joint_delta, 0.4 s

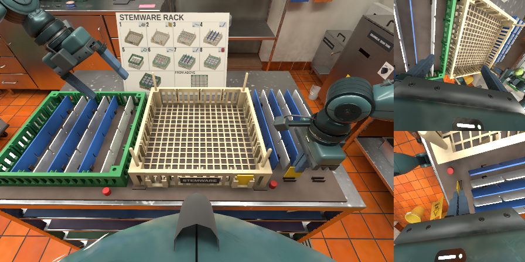R joints 106 62 -121 125 87 -72 -28, 364 -254 89, 0 0 -100, 100 -1 0, 2. L joints 106 51 -106 82 128 -74 24, 525 229 219, 0 -50 -86, 0 -86 50, 110. Torso joints 469. Base. Head 0 48. Camera 108 0 505, 67 0 -74, 0 -100 0

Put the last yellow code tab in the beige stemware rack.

R545404546588559475667498 L500499500498500499499500 B500500500 E500500
